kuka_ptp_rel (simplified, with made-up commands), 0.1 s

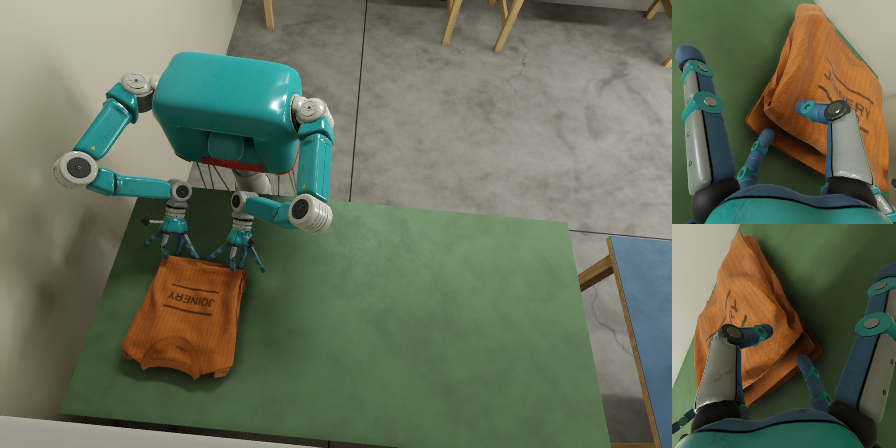R joints 91 32 -119 128 -162 90 144, 433 -135 68, 81 -1 -59, -58 11 -81, 42, tips 0 -25 123, 96 0 109, 0 30 124, -91 0 113. L joints 85 29 -109 122 -162 93 123, 441 89 72, 82 -1 -57, 56 -11 82, 37, tips 0 25 123, 91 0 113, 0 -25 123, -96 0 109. Torso joints 444. Base. Camera 906 446 1353, -47 -4 -88, -16 99 3

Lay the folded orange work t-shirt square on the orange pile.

R: PTP_REL {A1 0.03, A2 -0.23, A3 0.25, A4 1.26, A5 0.36, A6 1.29, A7 0.35}
R: GRIP(40.5)
R: SET_middle({middle_x 0.0, middle_y -4.1, middle_z -0.6})
L: PTP_REL {A1 1.16, A2 -0.41, A3 -0.63, A4 1.28, A5 1.26, A6 0.47, A7 1.39}
L: GRIP(36.9)
SET_torso({t1 -1.1})
